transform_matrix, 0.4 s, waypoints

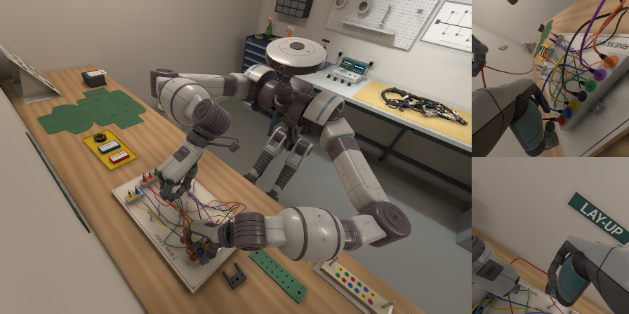R 803 81 254, 14 -1 -99, 99 0 14, 0, tips 24 51 134, 28 65 136, 9 56 78. L 834 183 79, 50 -5 -86, 1 100 -5, 10, tips 24 -37 133, 26 -80 135, 9 -54 93. Base. Camera 1007 428 777, -59 -45 -67, -67 73 11
right matrix: 0.006 0.989 0.145 0.803 1.000 -0.005 -0.010 0.081 -0.010 0.145 -0.989 0.254; gripper: 0.000; thumb: 0.024 0.051 0.134; index: 0.028 0.065 0.136; middle: 0.009 0.056 0.078
left matrix: -0.865 0.011 0.501 0.834 -0.018 0.998 -0.052 0.183 -0.501 -0.054 -0.864 0.079; gripper: 0.010; thumb: 0.024 -0.037 0.133; index: 0.026 -0.080 0.135; middle: 0.009 -0.054 0.093
base: 0.000 0.000 0.000

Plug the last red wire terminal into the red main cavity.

right matrix: 0.006 0.989 0.145 0.803 1.000 -0.005 -0.010 0.081 -0.009 0.145 -0.989 0.254; thumb: 0.028 0.073 0.119; index: 0.033 0.044 0.121; middle: 0.009 0.055 0.079
left matrix: -0.865 0.010 0.501 0.835 -0.019 0.999 -0.051 0.184 -0.501 -0.054 -0.864 0.077; gripper: 0.006; thumb: 0.024 -0.041 0.133; index: 0.026 -0.077 0.135; middle: 0.008 -0.054 0.093
